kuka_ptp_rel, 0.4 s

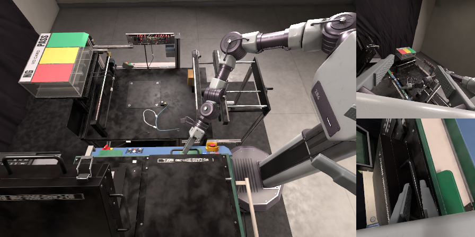R joints 60 28 -107 89 7 -16 -41, 581 44 400, 53 69 -49, -1 -57 -82, 22. L joints 101 86 -26 140 -55 23 -43, 362 212 996, 69 -71 -17, -72 -69 -1, 104. Torso joints 933. Camera 604 317 1264, 0 -46 -89, -100 2 -1

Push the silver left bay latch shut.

R: PTP_REL {A1 0.15, A2 7.59, A3 -3.02, A4 12.04, A5 3.96, A6 -3.92, A7 -3.78}
R: GRIP(0.0)
L: PTP_REL {A1 -0.21, A2 0.35, A3 -0.05, A4 -0.01, A5 0.34, A6 0.08, A7 -0.14}
